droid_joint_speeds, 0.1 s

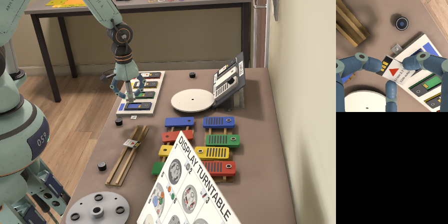R joints -27 30 121 -6 25 -75, 364 190 95, 0 0 -100, -29 96 0, 35, tips 0 -25 132, 24 12 133, -23 12 133. Torso joints 309. Base. Camera 729 -1027 803, -16 83 -53, 99 13 -10

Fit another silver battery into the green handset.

[-0.36, 0.15, -0.27, -0.09, 0.14, -0.90, 0.86, 0.000, 0.000, 0.000, 0.000, 0.000, 0.000, 0.000, 0.000, 0.000, 0.000, 0.000, 0.000, 0.00]
